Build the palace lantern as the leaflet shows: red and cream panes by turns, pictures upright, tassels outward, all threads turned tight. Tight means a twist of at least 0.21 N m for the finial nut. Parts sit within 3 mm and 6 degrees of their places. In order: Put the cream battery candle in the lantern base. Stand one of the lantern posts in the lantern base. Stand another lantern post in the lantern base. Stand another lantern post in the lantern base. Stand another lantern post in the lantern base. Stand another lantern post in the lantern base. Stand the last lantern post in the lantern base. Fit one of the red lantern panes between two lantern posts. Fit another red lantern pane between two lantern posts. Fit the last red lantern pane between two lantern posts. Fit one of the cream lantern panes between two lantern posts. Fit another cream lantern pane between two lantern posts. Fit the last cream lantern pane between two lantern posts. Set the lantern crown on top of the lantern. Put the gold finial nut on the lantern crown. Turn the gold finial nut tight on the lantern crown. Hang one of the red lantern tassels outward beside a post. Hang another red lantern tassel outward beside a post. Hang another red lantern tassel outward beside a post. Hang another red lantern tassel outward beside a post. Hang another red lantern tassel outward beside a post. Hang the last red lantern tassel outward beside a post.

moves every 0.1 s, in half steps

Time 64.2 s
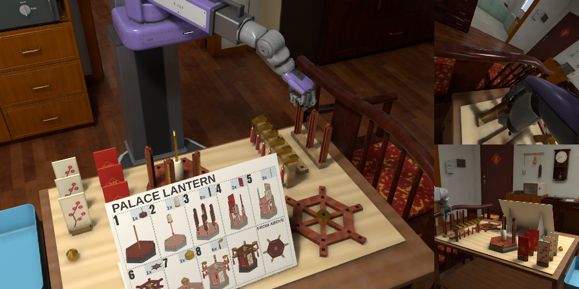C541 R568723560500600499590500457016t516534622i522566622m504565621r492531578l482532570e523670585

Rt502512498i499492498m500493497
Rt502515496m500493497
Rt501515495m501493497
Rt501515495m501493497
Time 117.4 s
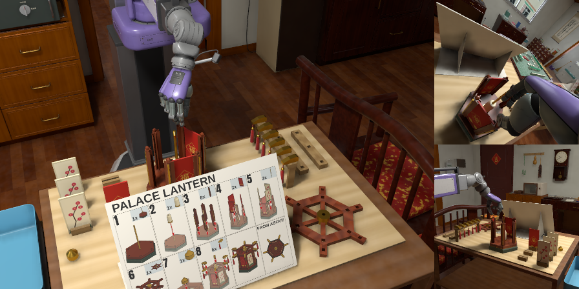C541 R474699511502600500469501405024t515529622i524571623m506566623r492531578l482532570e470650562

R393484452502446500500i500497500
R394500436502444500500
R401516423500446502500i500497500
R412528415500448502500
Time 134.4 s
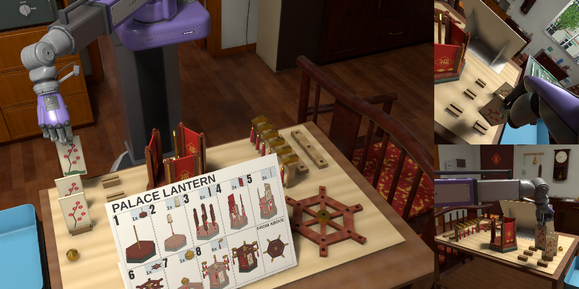C541 R401702493500600504534503406000t517542622i521557621m505554620r492531578l482532570e396652540

R586396504500550496500
R590402505500554496500
R594406507498558498500
R598412507498560498500
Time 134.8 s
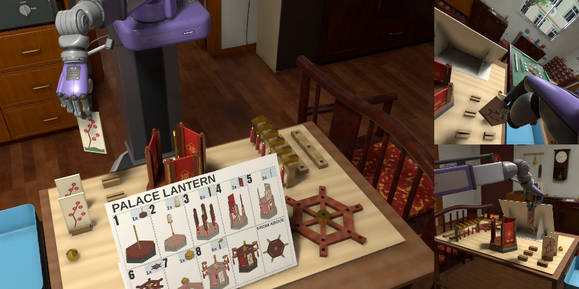C541 R419682494503600503496503400000t517542622i521557621m505554620r492531578l482532570e419635545

R604420508498562496500
R608428506498566496500
R614438506498568496500
R618450507498570496500
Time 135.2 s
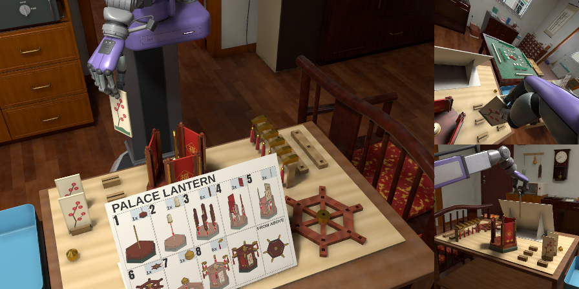C541 R438668495506600500457502410000t517542622i521557621m505554620r492531578l482532570e446623546

R622464507496574496500
R624476507496576496500
R626496507498576498500
R624512507498574498500
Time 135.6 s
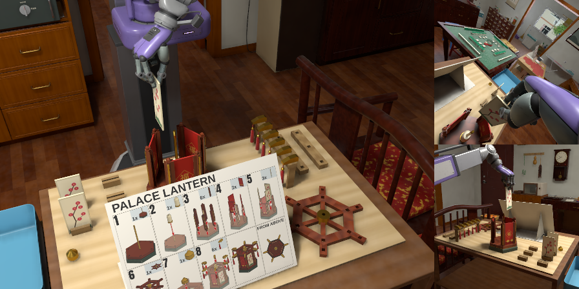C541 R466661496506599492414502448000t517542622i521557621m505554620r492531578l482532570e477619541

R614528506498568498500
R596540505498560498500
R570546505500544500500
R548544503502530498500
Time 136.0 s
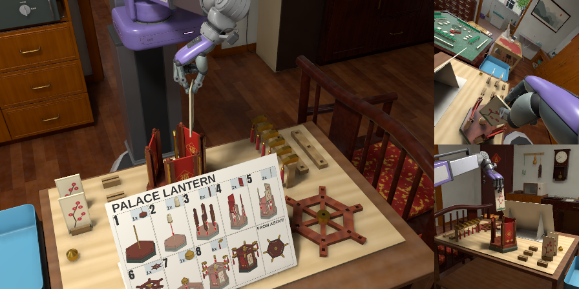C541 R486668497502599487401501488000t517542622i521557621m505554620r492531578l482532570e501624533

R524540502502516498500
R506534500
R498520502
hold
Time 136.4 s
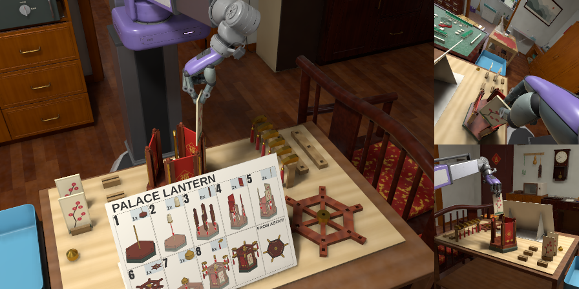C541 R490675497502599488400501496000t517542622i521557621m505554620r492531578l482532570e505630531

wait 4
R496498502
hold
R496498502
hold
hold
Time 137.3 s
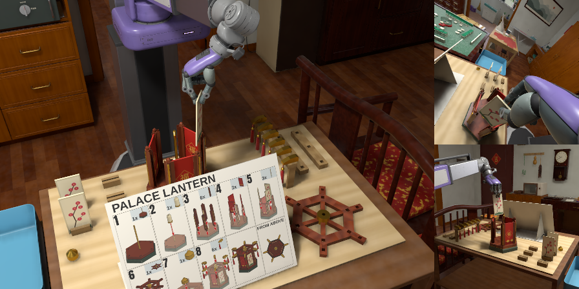C541 R489675498502599488400501495000t517542622i521557621m505554620r492531578l482532570e505630531

R498500502498498498500
R498504504496496496500
R496508504496496496500
R496510504
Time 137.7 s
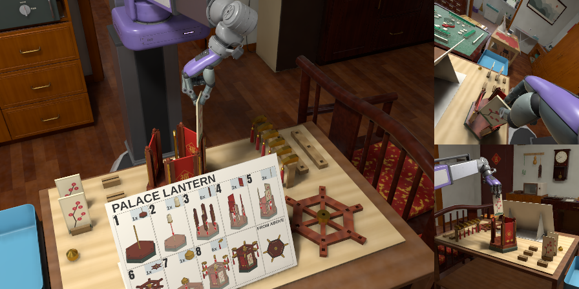C541 R489676498504599487400503493000t517542622i521557621m505554620r492531578l482532570e504631532

R498510502
R498508502
R498508502
R498506502
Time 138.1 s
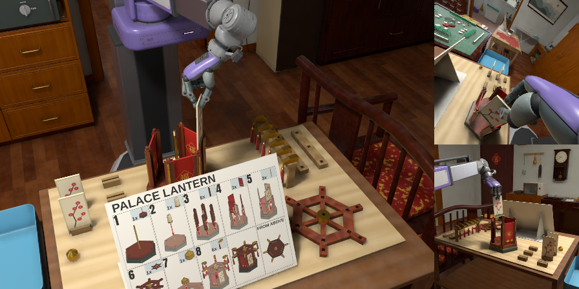C541 R489678498504599486400503493000t517542622i521557621m505554620r492531578l482532570e503633533

R498506502
R498504504
R498506506
R498506506
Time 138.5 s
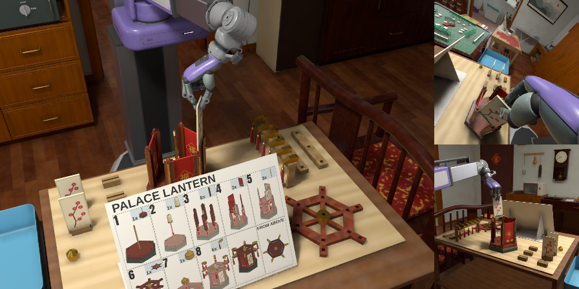C541 R489680498504599486400503493000t517542622i521557621m505554620r492531578l482532570e503634533

R498506500
R498506496504500500500
R497506492506500498500
R495506492508500499500
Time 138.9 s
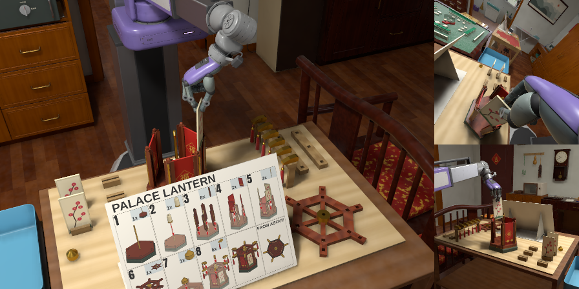C541 R489682498505599489400504493000t517542622i521557621m505554620r492531578l482532570e503635531

R495506492508500499500
R497506492508500499500
R497506492506500498500
R497504492506500498500
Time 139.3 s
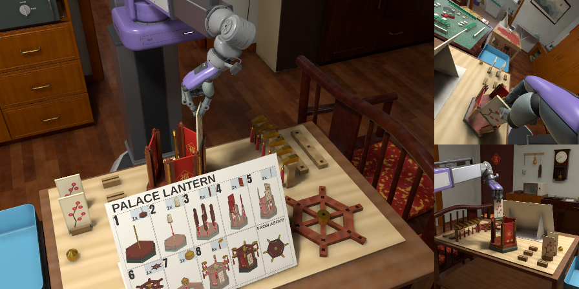C541 R489684496505600494400505493000t517542622i521557621m505554620r492531578l482532570e503636527

R496502496
hold
R498498502
hold
R498500502
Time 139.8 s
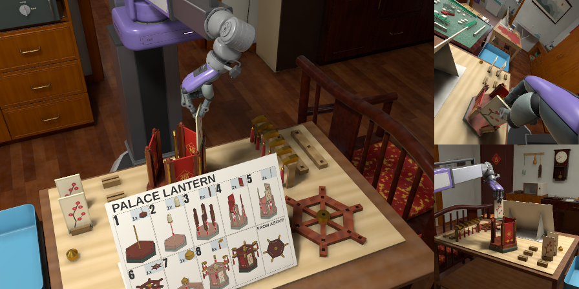C541 R489684495506600496400506494000t517542622i521557621m505554620r492531578l482532570e503636525

R498516502
R498538502
R498558500
R498568502
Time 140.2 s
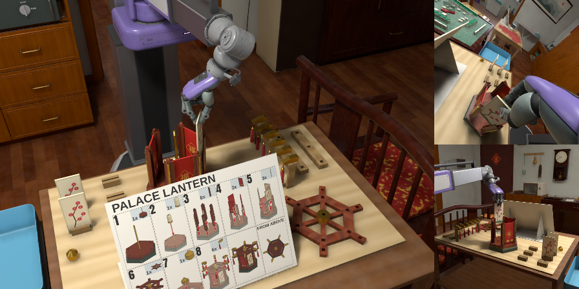C541 R489690495506600496400506493000t517542622i521557621m505554620r492531578l482532570e503643525

R498574502
R498574502
R498568500
R498562502
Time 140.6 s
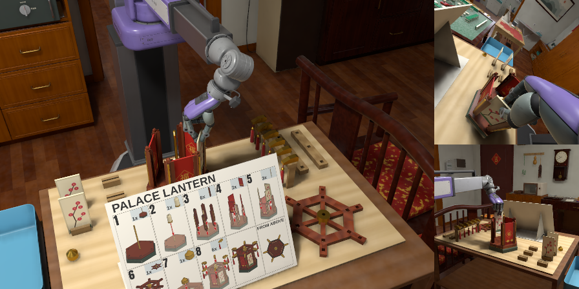C541 R489705495506600496400505494000t517542622i521557621m505554620r492531578l482532570e503656525

R498548502
R498532502
R498514502
R498504502
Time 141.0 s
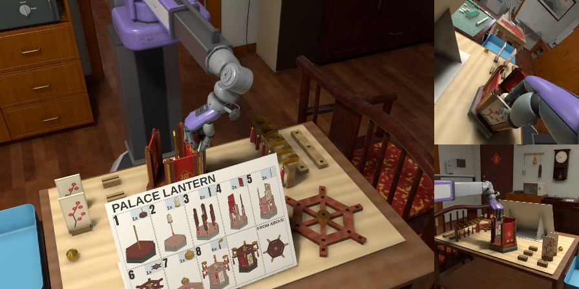C541 R489715495506600496400505493000t517542622i521557621m505554620r492531578l482532570e503662525

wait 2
Rt499501499i500496499m500497499
R498498502t500501500i500499500m500499500
Rt500499500i500501500m500501500
hold
